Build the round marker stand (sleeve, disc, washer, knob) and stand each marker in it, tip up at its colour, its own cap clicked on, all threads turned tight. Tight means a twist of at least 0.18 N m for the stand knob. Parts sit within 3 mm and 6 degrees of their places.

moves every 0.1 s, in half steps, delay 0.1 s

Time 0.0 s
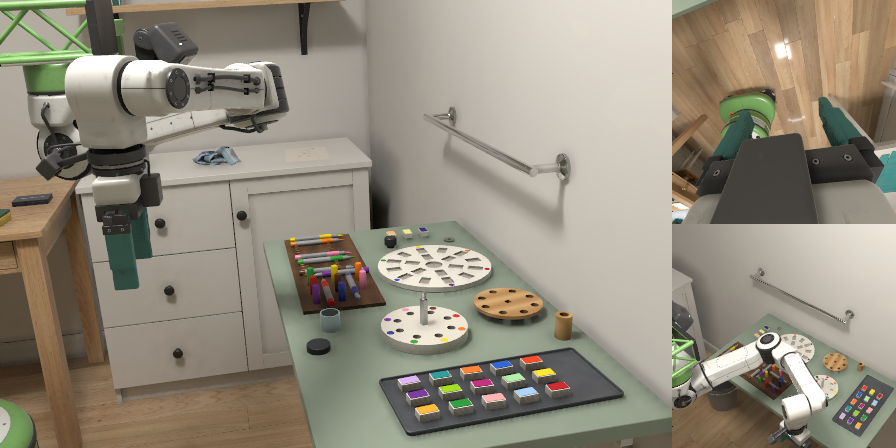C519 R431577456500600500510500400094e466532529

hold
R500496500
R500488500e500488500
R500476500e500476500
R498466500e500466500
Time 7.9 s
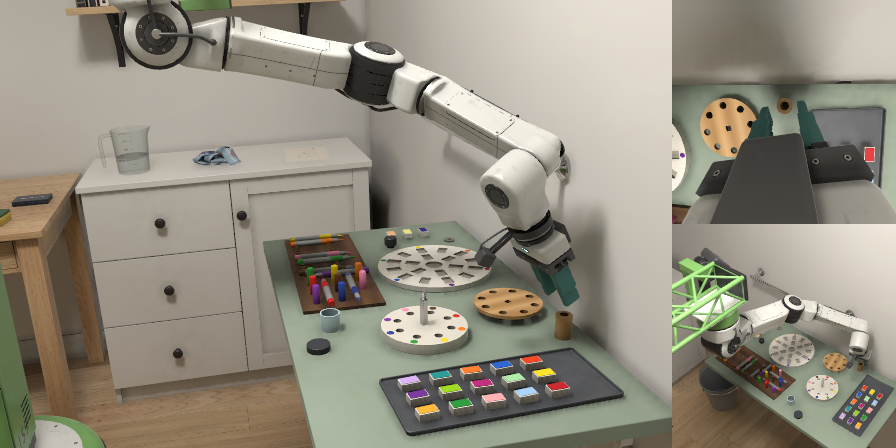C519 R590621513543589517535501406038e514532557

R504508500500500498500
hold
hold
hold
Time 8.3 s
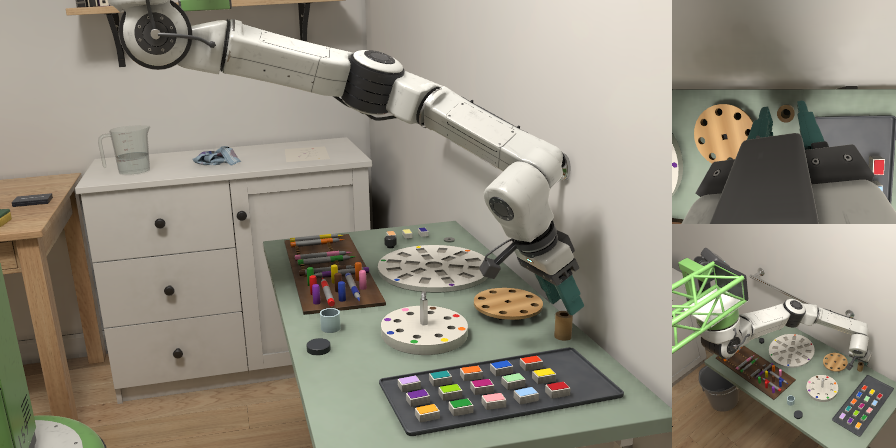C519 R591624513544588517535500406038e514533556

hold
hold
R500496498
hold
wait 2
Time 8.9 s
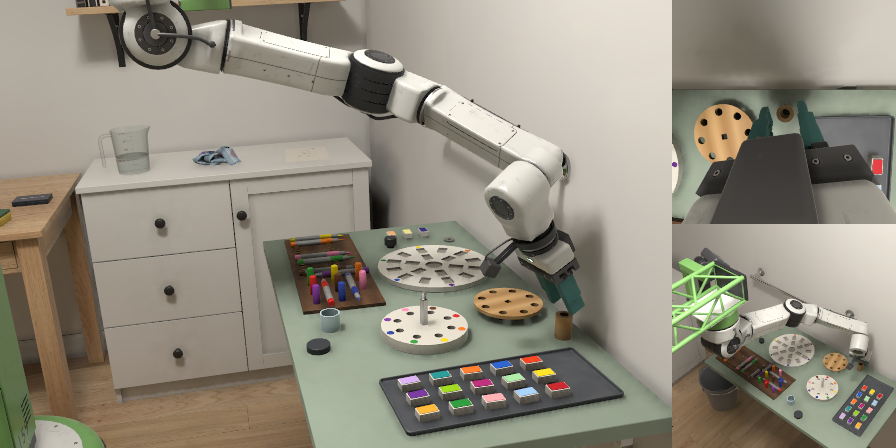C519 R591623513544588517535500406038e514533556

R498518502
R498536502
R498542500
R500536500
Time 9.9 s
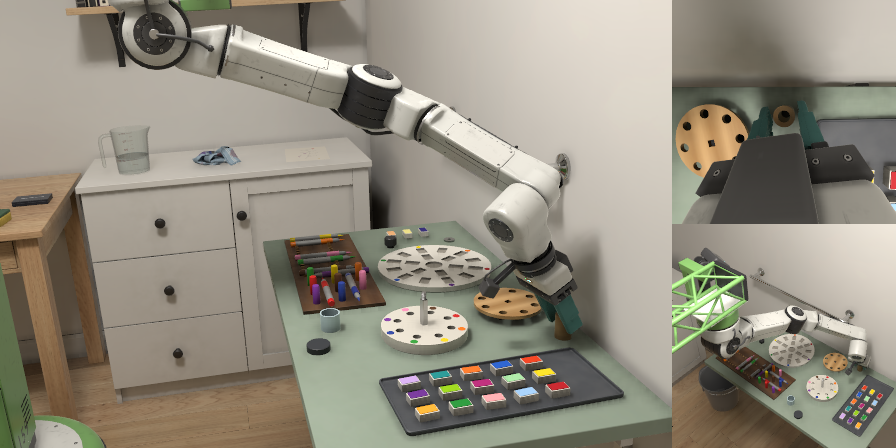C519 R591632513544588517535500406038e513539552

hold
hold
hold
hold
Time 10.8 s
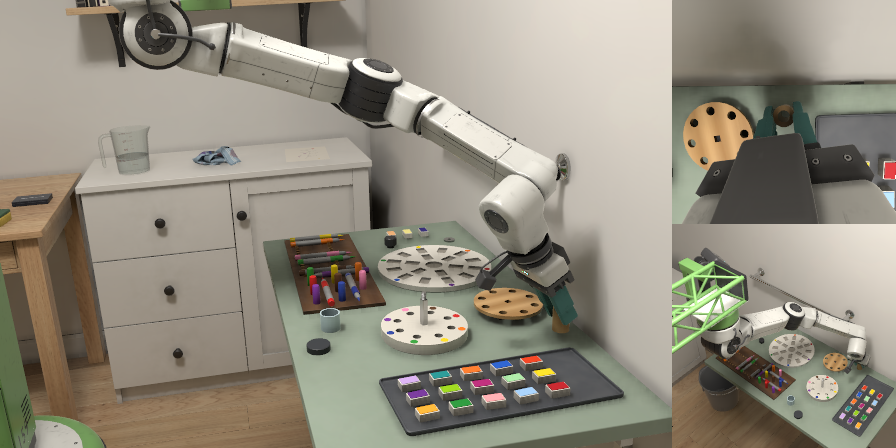C519 R588625513545588515532499405027e514532561

R410446514500522500500e492448592
R402450514500526502500e487448587
R396458515500528502500e484452575
R394462515502526502500e481456568
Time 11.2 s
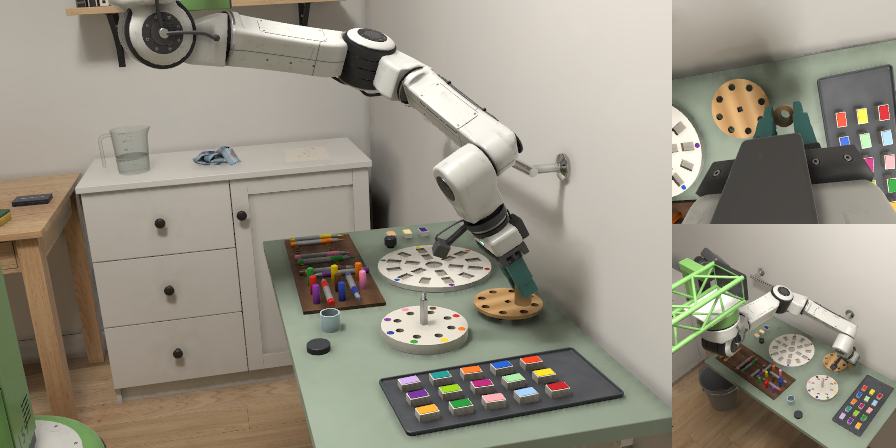C519 R568614516547588507515499401027e511521580

R392468515502528502500e477464564
R392474513500528500500e476470558
R398482513500526500500e479472546
R410492510500524500500e480486536
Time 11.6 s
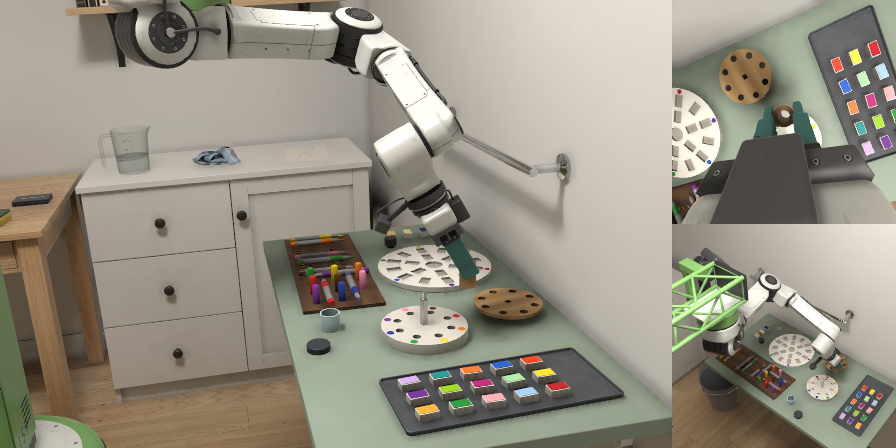C519 R545608519547588497495500400027e506513592

R435510507500518502500e486502523
R459522504500510502500
R482518502
R494506499
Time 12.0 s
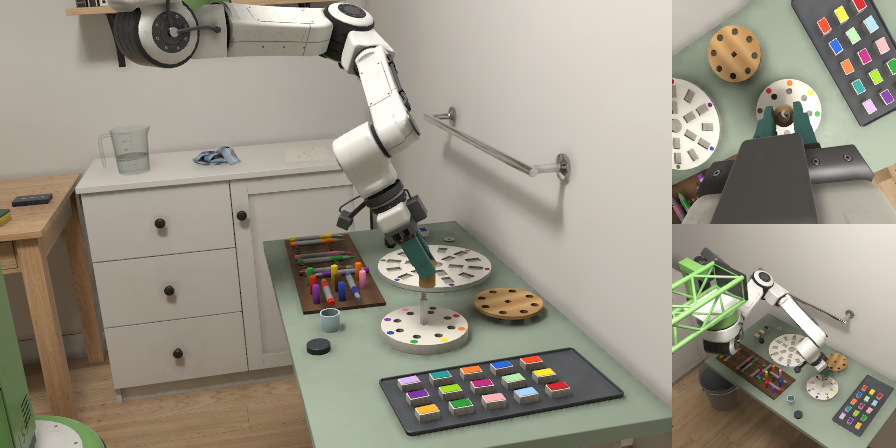C519 R533610520546588492484500401027e504515596

R500500500
hold
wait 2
R500502500
R498506502502500500500
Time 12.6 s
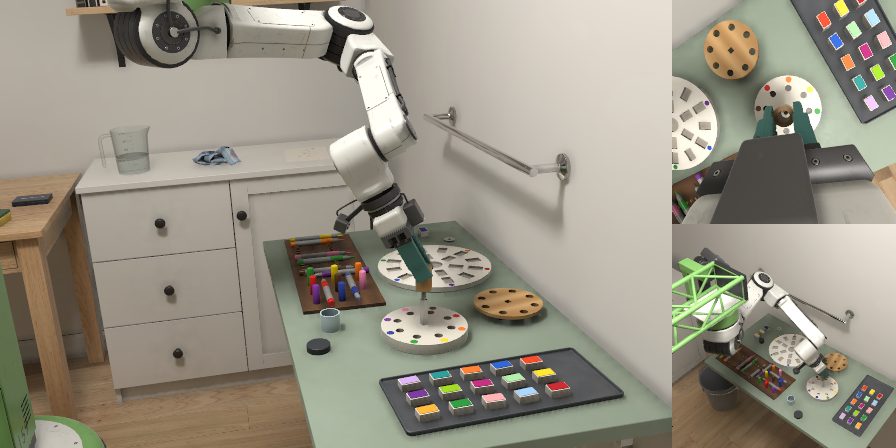C519 R533611520546588492484500401027e504515596

R498516502
R498524500
R500536500
R500544500e501530490
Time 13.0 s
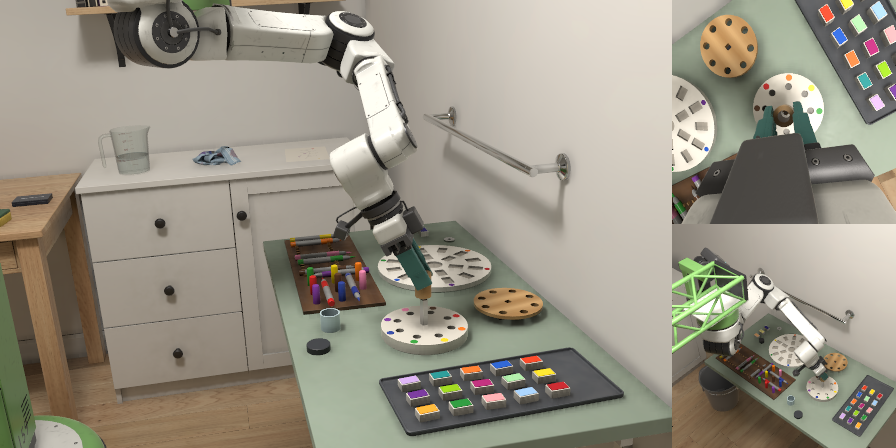C519 R533616520546589493484501401027e504520595

R500548500e501530488
R498546498
R500536500
R500524500
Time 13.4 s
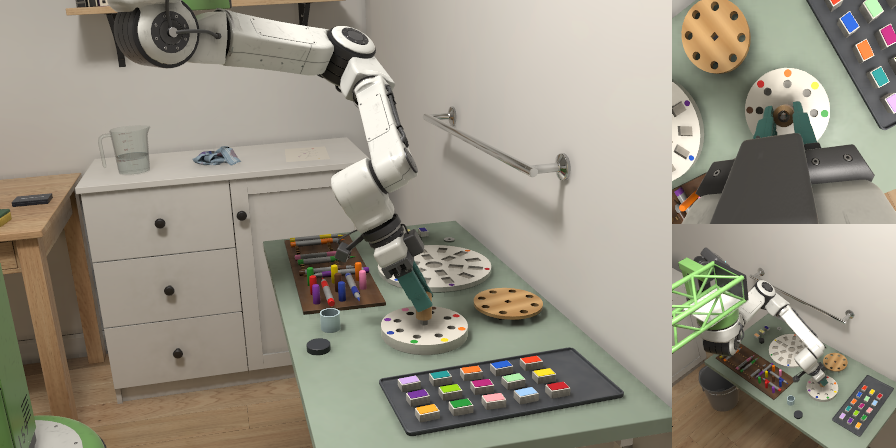C519 R533626520546589493484501401027e503526593

R500512500
hold
hold
R500498500500500500511
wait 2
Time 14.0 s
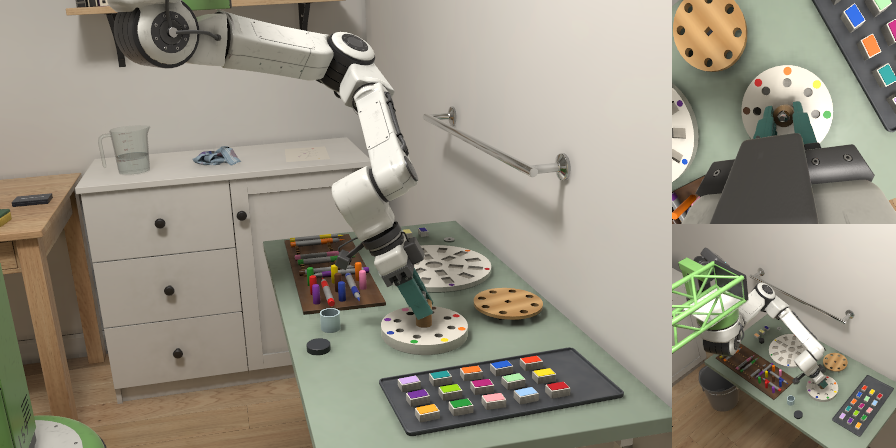C519 R533627520546589493484500401027e503527593

hold
hold
hold
R500496500
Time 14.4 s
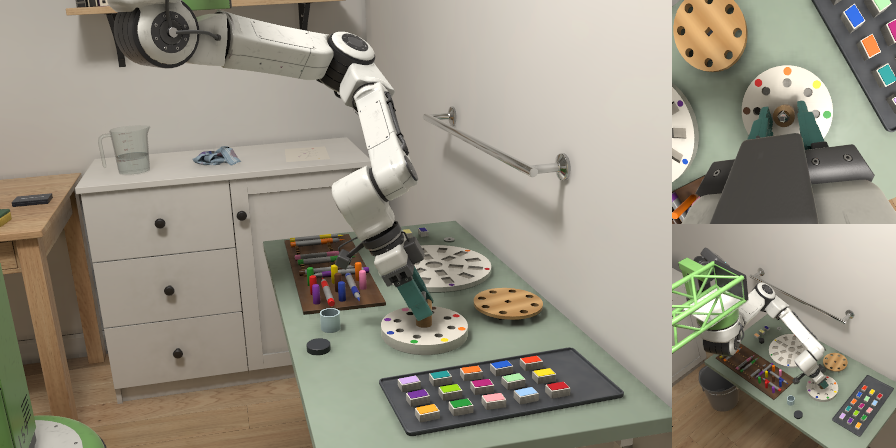C519 R533627520546589493484500401038e503527593

R498472500
R494448501500496504500e505460507
R471444505500476514500e506468501
R451454507501456526540e504486496
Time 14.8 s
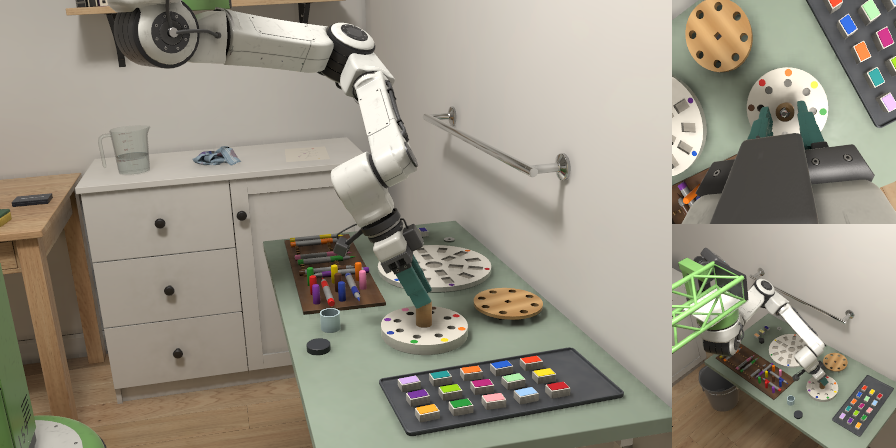C519 R530618521542591496491500400038e504522594

R445470508501446532540e500506498
R451482509496444534540e494516503
R461492508492442535540
R473496509488442533539
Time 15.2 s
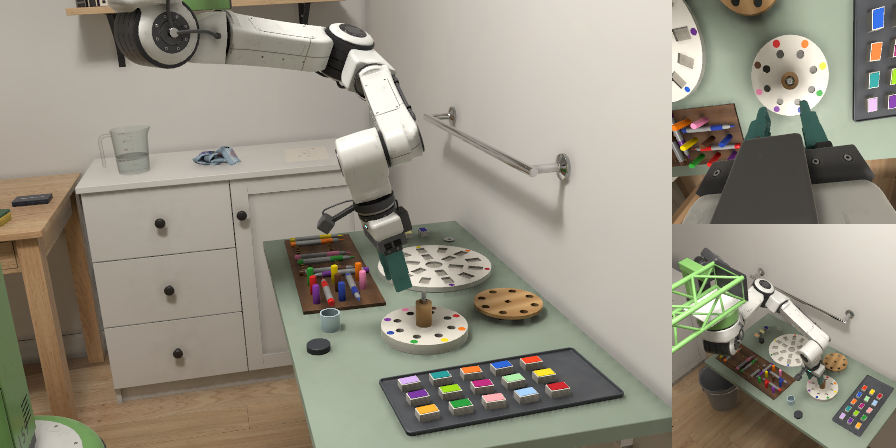C519 R520614522518598506532500405053e502525595

R485498510485442531500
R497500510481442530500e466532535
R511502509477442528500
R525504511475442525500
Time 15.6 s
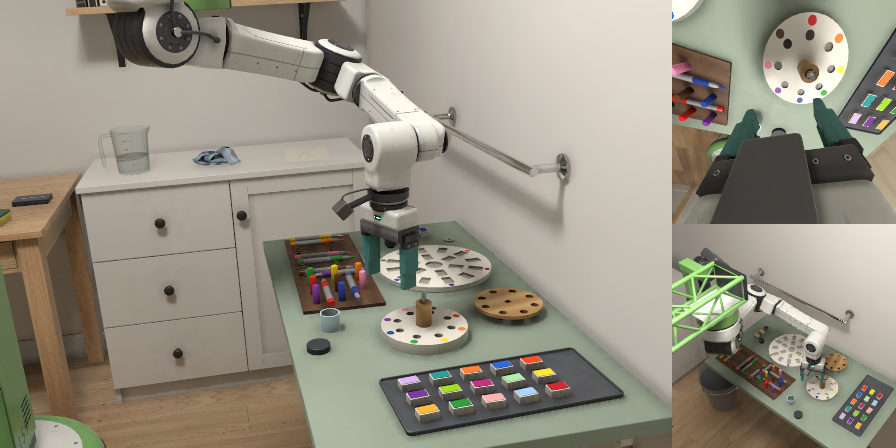C519 R519614524495600494570499428083e495532602

R537504512474442521500
R551506512470444519500
R565506513468444515500e454550519
R577508516467442510500e459548512
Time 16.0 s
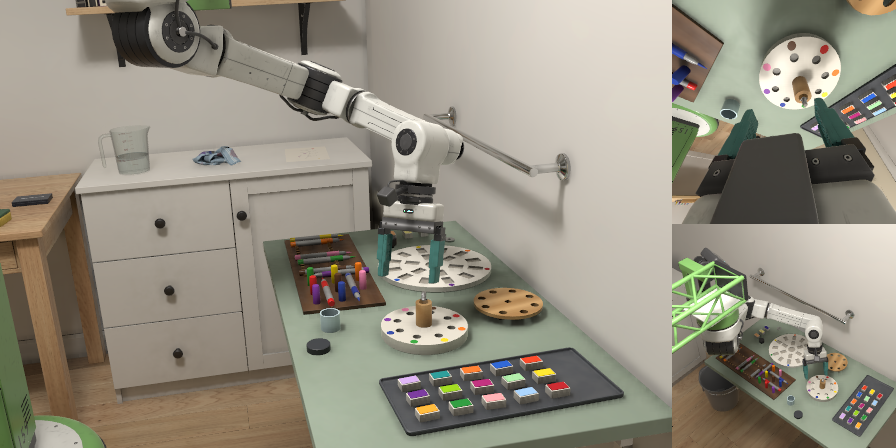C519 R530615527488594469593500464083e485543608

R591508518467442507500e464550502
R602510521465442504500e471554489
R612512522466446500500e480552478
R616514523470448497500e491548469
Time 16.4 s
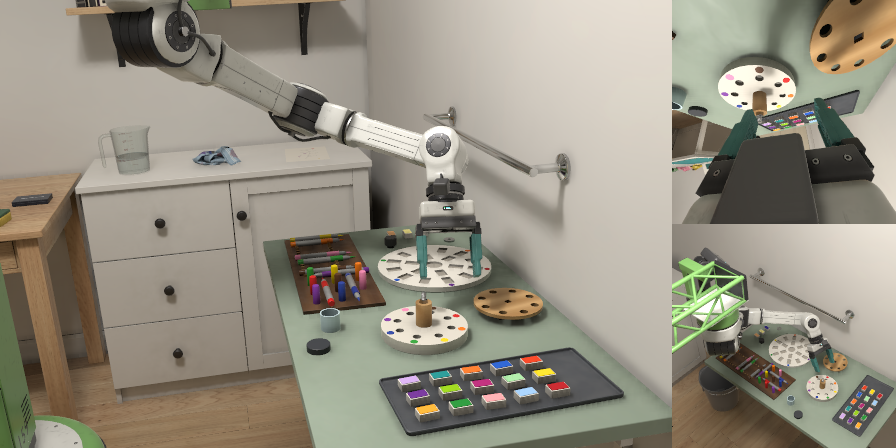C519 R551617532503582443600500506083e479554606

R606516521475456493500e500542464
R591518518479464494500e506534462
R569522513487474495500
R546526507492484495500
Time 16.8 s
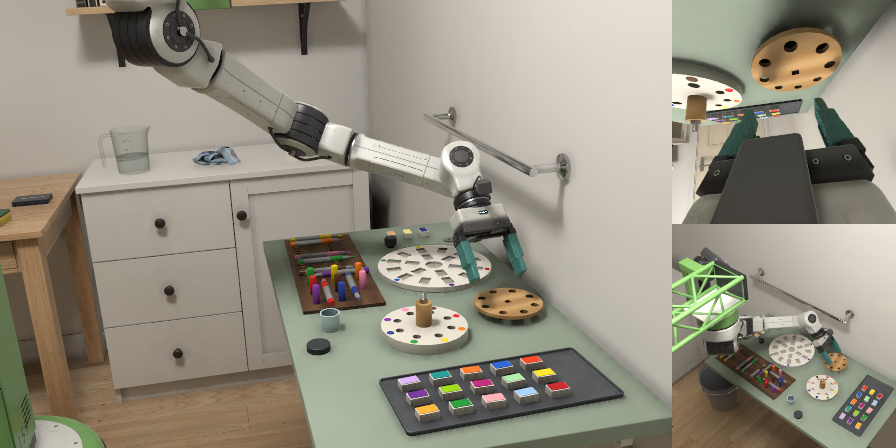C519 R571621537522572435594501534083e480561598

R522516500496492496500
hold
hold
R500500500
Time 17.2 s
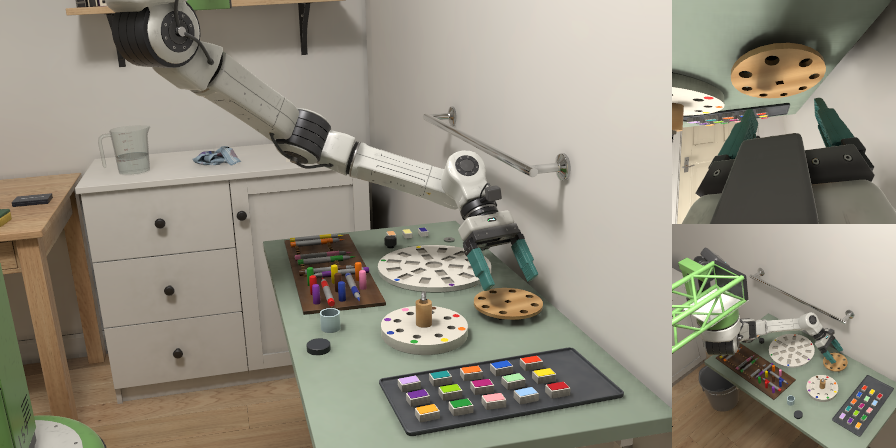C519 R574623537526571434593500537083e480563596

hold
R500502500
R500516500
R500532500
R498538498
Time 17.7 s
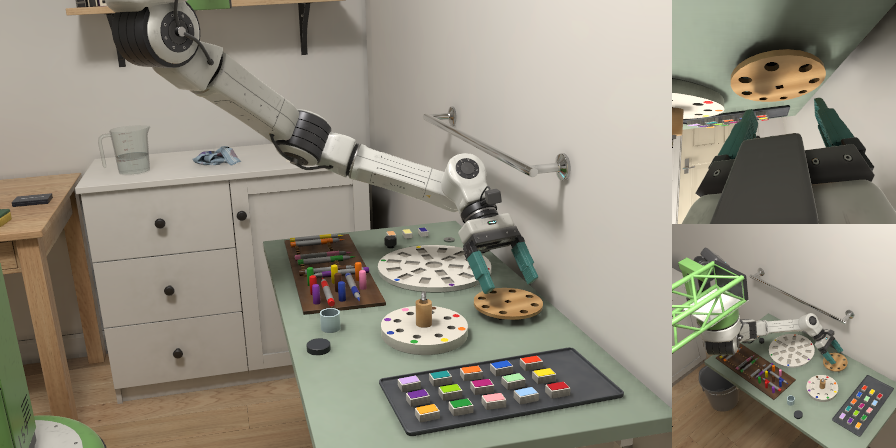C519 R574627537526571434593500537083e481565594

R500534500
R500520500
R500506500
hold
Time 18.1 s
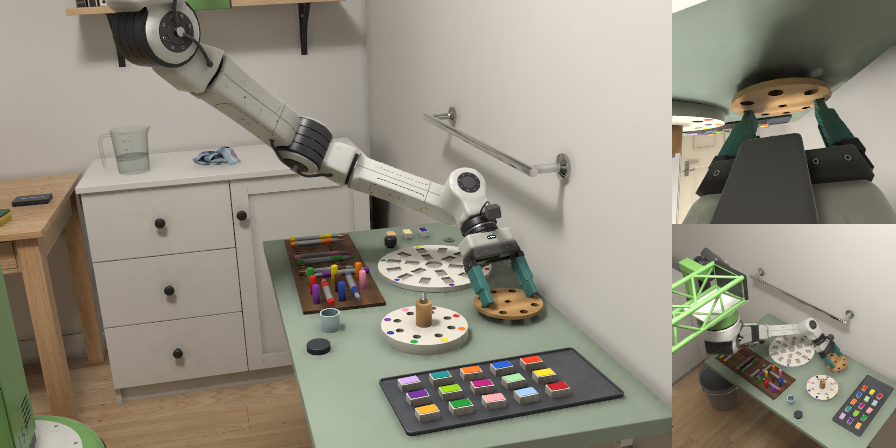C519 R574632537526571434593500537083e481566591

R500500500500500500460
R500500500500500500460
R500498500500500500460
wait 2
R498500500500500500490
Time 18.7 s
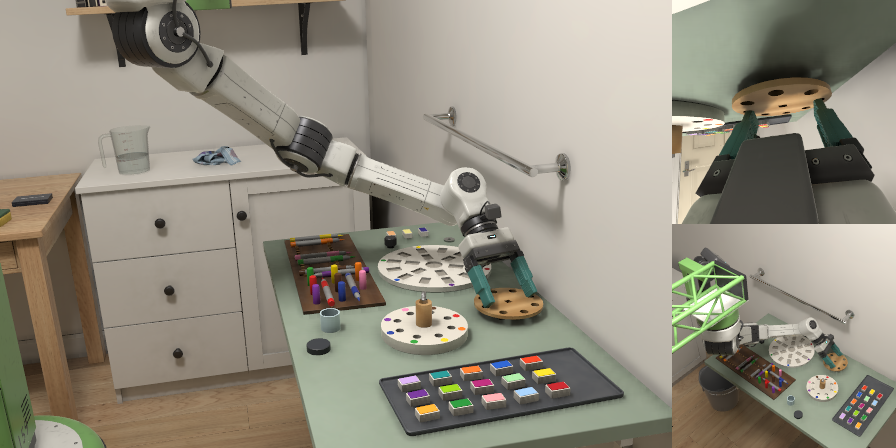C519 R574632537526571434593500537080e481566591

R498500500500500500490
R500500500500500500490
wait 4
R496476498
R488450495e490482535
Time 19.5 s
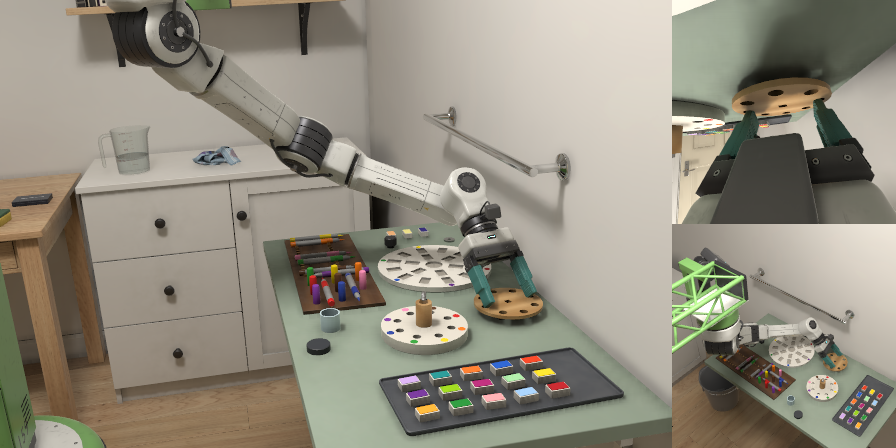C519 R573630537526571434593500537080e480566592

R465436486
R440434473
R421440463500498500500
R410450458e446492551
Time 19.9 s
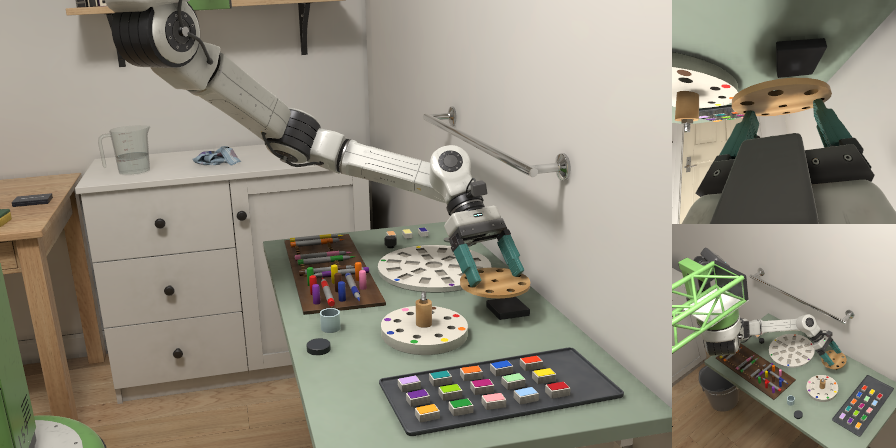C519 R562617532527571435593499538080e472563604

R402460455498498502500e449492545
R402466457
R406480458
R418492461500498500500
